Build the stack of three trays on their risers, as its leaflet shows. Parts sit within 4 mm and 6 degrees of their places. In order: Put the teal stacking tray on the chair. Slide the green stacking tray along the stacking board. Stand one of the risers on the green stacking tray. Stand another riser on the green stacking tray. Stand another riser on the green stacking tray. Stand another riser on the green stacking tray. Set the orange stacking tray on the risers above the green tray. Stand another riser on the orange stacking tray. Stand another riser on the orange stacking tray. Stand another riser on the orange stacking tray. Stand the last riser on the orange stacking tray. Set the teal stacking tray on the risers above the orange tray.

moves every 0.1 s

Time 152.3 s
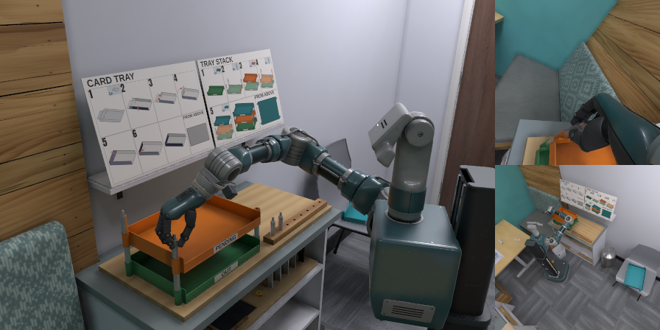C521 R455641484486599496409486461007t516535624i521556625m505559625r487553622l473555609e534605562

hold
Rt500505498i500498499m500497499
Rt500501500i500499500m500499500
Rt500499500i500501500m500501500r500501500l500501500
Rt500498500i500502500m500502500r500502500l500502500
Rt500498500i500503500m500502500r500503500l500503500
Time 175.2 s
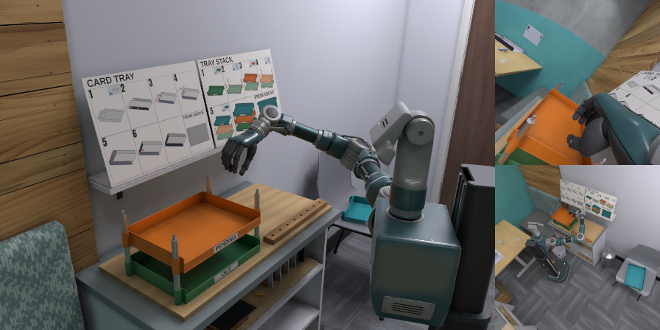C521 R493626567473588461444452433027t515526624i521568626m504568625r488569622l473571610e594624595

B486466469
B484461464
B481457460
B480454457
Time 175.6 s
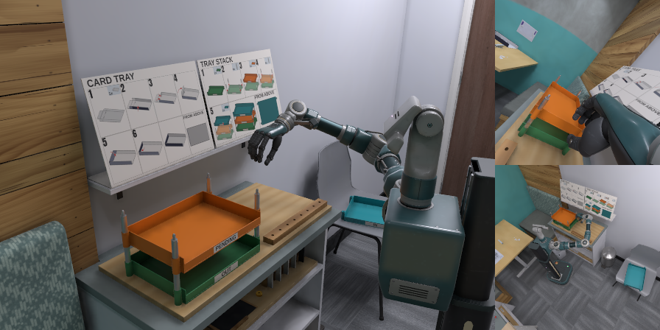C521 R515626590469588463437452439027t515526624i521568626m504568625r488569622l473571610e618624608

B479451455
B479451454
B479451455
B480453456
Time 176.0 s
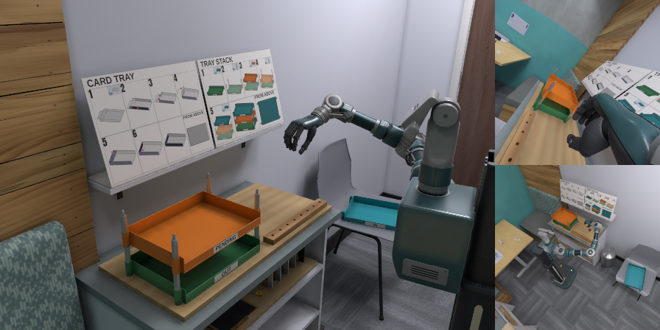C521 R547626617464588468430452448027t515526624i521568626m504568625r488569622l473571610e651624621

B481456459
B483461463
B486466469
B489473475
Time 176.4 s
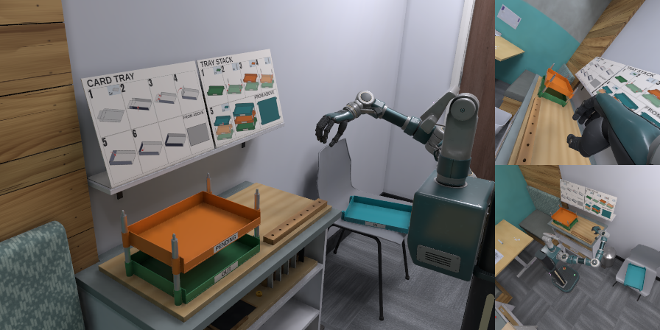C521 R573626634461588472425452455027t515526624i521568626m504568625r488569622l473571610e679624629

B492480481
B495487488
B498494494
B500495496
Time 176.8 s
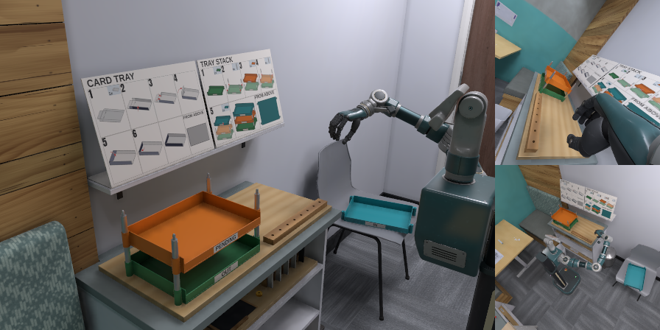C521 R587626642459588474423452459027t515526624i521568626m504568625r488569622l473571610e690624631

B502490492
B504482484
B505473477
B506466471
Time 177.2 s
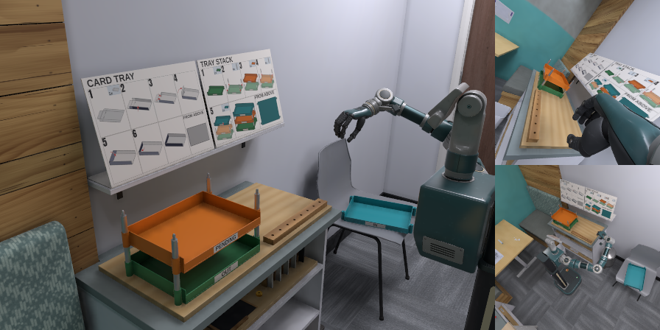C521 R595626650459588475421452462027t515526624i521568626m504568625r488569622l473571610e698624635

B507460467
B508456463
B509453460
B509451458
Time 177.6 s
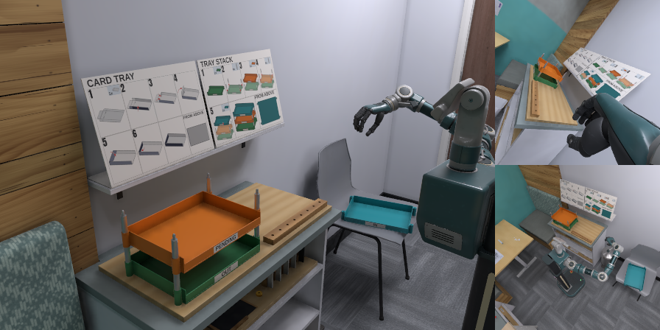C521 R619626671456588480418452470027t515526624i521568626m504568625r488569622l473571610e719624645

B509450457
B508450457
B508451458
B508454460
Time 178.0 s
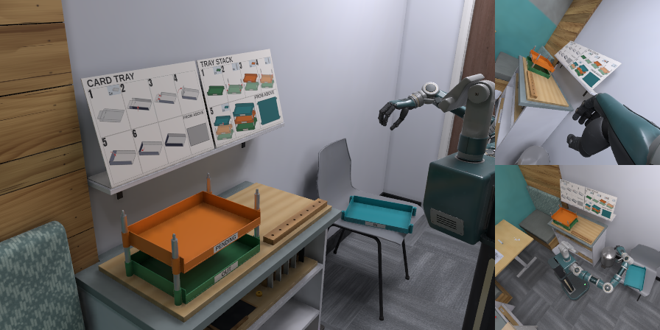C521 R646626689454588485415452479027t515526624i521568626m504568625r488569622l473571610e746624653

B508458464
B507464468
B506469474
B505476479
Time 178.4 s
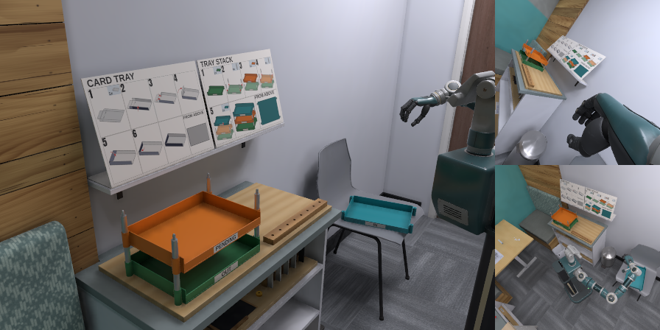C521 R675626705453588490413452489027t515526624i521568626m504568625r488569622l473571610e767624657

B503483486
B502491492
B502495495
B508493490
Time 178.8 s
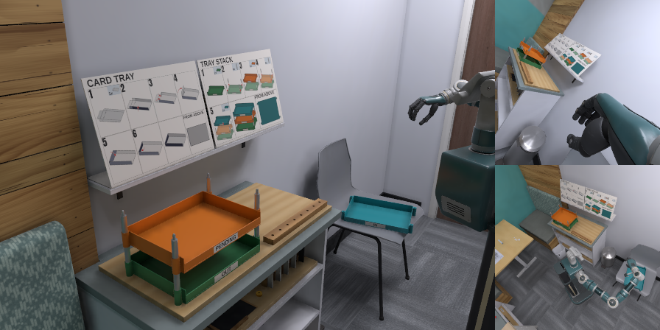C521 R683626708453588491413452491027t515526624i521568626m504568625r488569622l473571610e774624658

B516484480
B525473469
B532464460
B538457452
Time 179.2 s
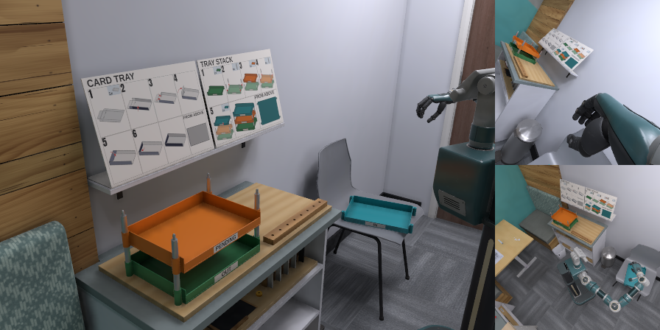C521 R699626721452588495412452498027t515526624i521568626m504568625r488569622l473571610e785624663

B542453447
B543451444
B543451444
B542452445
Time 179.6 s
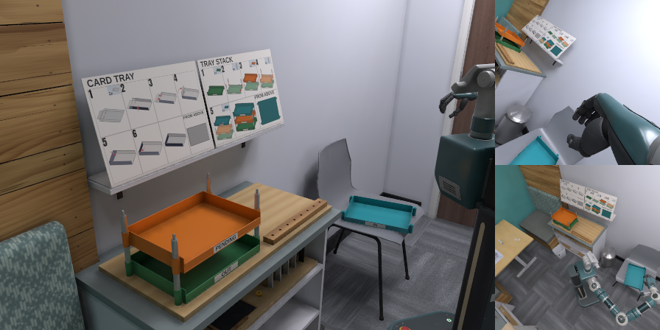C521 R734626742452588503413452512027t515526624i521568626m504568625r488569622l473571610e810624672

B539455448
B535460454
B529467462
B522476472
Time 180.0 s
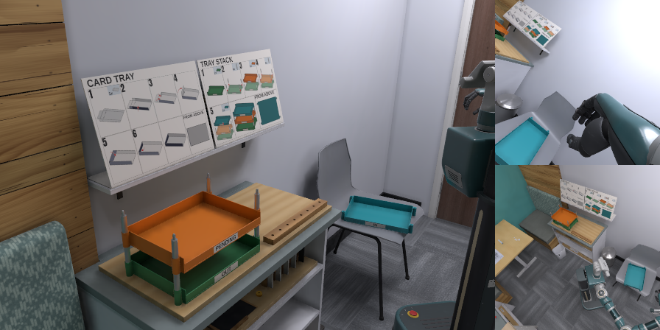C521 R763626755452588509416452523027t515526624i521568626m504568625r488569622l473571610e832624675

B514485482
hold
hold
hold
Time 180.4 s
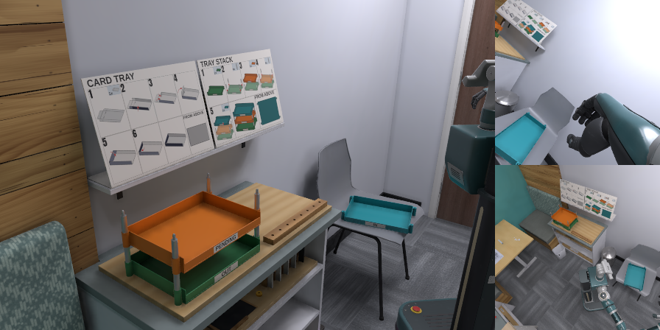C521 R774626758453588511417452527027t515526624i521568626m504568625r488569622l473571610e837624675

hold
hold
hold
hold
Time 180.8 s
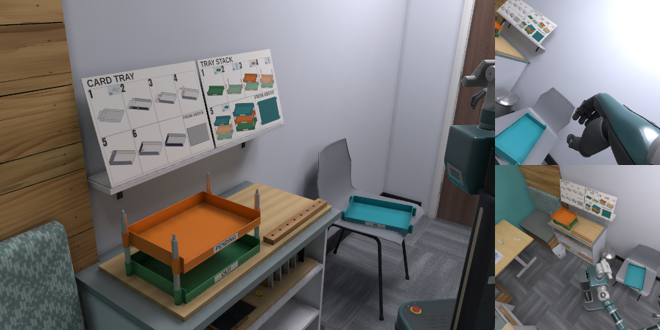C521 R773626758453588511417452527027t515526624i521568626m504568625r488569622l473571610e837624676

hold
R493511498
R486524497501500501500
R479537497501499502500
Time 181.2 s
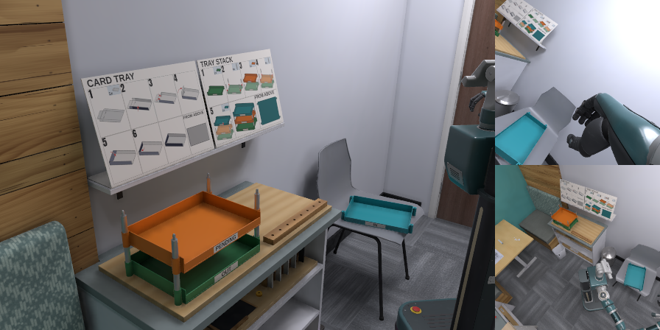C521 R771631758453587511417451526027t515526624i521568626m504568625r488569622l473571610e837625675

R475544496501499502500
R471550496501499502500
R471551496
R471551496501500502500e499509504
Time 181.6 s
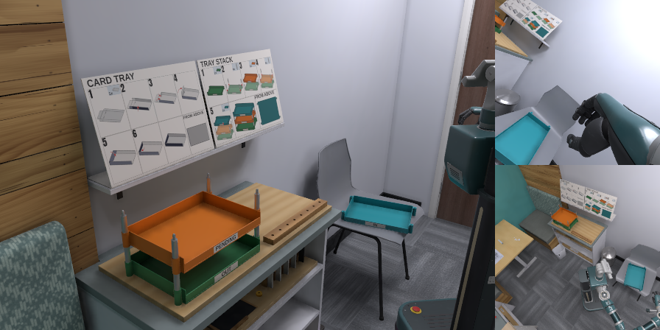C521 R760650757450586511418449525027t515526624i521568626m504568625r488569622l473571610e838630674

R472550496502499502500
R472550496502499502500
R471551496501499502500
R471551496501500502500e492527511
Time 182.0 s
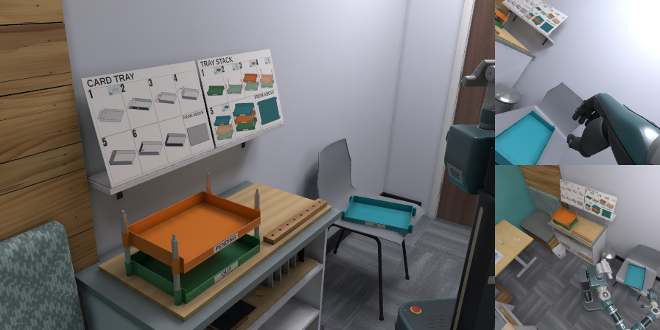C521 R748672755447584512419446523027t515526624i521568626m504568625r488569622l473571610e836636678

R471551495502499502500e490534511
R472551495502499502500e488539509
R472550496e485543508
R472550496501500502500e482547505
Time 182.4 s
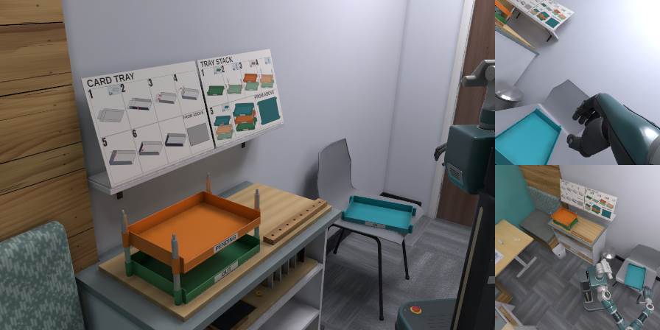C521 R736693754445582513420443521027t515526624i521568626m504568625r488569622l473571610e831651682

R472551496501499502500e480546504
R472552496502499502500e477545503
R471551496502500502500e474545501
R472551496501500502500e472542500
